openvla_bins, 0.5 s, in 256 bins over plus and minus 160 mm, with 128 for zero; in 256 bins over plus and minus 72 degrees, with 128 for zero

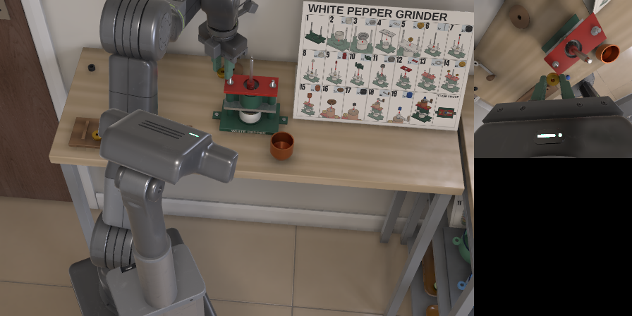R -33 -209 1633, -1 59 80, 75 54 -39, 26. Base. Camera 1372, 1 -59 -80

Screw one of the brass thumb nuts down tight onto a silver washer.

141 125 135 128 122 120 1 128 128 128
